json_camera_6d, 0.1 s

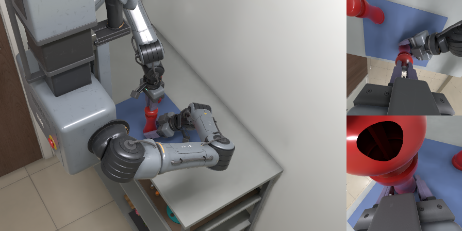R -93 56 1915, -77 20 61, 29 -74 61, 58. L -84 -40 1794, -6 62 78, 59 65 -48, 17. Base. Camera 1566, 6 -62 -78
{"right": {"position": [-0.093, 0.056, 1.915], "rotation": [-0.570, -0.645, -0.509, 0.295, -0.739, 0.606], "gripper": 0.058}, "left": {"position": [-0.084, -0.040, 1.794], "rotation": [0.805, -0.434, 0.405, 0.591, 0.652, -0.476], "gripper": 0.017}, "base": [0.000, 0.000, 0.000]}

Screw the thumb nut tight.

{"right": {"position": [-0.093, 0.057, 1.915], "rotation": [-0.570, -0.644, -0.510, 0.294, -0.740, 0.605], "gripper": 0.043}, "left": {"position": [-0.084, -0.040, 1.794], "rotation": [0.815, -0.423, 0.397, 0.577, 0.659, -0.483], "gripper": 0.032}, "base": [0.000, 0.000, 0.000]}
